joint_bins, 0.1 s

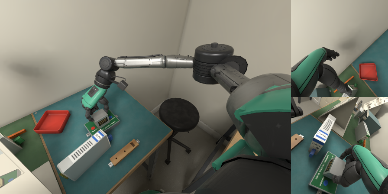R joints 82 37 -92 85 115 -61 -64, 467 -55 82, -2 -1 -100, -19 98 -1, 32, tips 13 14 124, 14 77 125, 7 45 63, -10 43 56, -22 42 50. L joints 76 36 -43 98 50 -101 40, 561 172 334, 0 0 -100, -100 0 0, 96, tips 15 12 123, 21 -106 124, 4 -106 125, -13 -107 122, -28 -104 102. Torso joints 318. Base. Camera 96 -43 527, 59 -38 -71, -52 -85 3

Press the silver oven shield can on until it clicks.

128 128 128 128 128 128 128 85 128 123 128 127 133 129 128 128 128 128 128 128 128 128 128 128 128 128 128 128 128 128 255 128 128 128 128 128 128 128 128 128 128 128 128 128 128 128 128 128 128 128
